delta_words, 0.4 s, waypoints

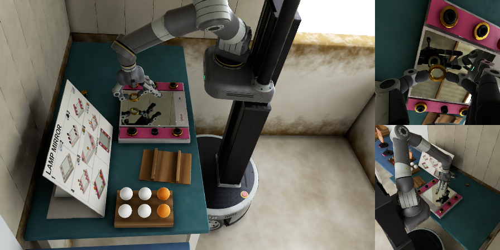R -128 1002 1076, 9 99 11, 93 -12 34, 35, tips 0 -31 158, 30 100 174, 0 28 160, -30 109 170. Base. Camera 1923, 8 73 68, 99 -11 0

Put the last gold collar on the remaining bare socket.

R right 78 up 2 near 125 tipnear 1 ccw 19 tipright 4 close 15t500503498i500500500m500494498r500500500 B500500500
